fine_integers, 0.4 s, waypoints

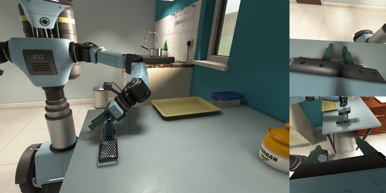R 412 -40 230, 4 85 -53, 99 2 10, 110. L 503 301 49, -1 -81 -59, -99 10 -13, 32. Camera 1000 380 328, -92 21 -34, 21 98 2
41229,-4020,22955,-15666,-16923,-9784,11000,50311,30081,4904,15265,-18110,9174,3163

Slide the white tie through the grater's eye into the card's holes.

41199,-4037,23017,-15666,-16924,-9787,11000,51262,30694,4304,16485,-14833,10382,3163
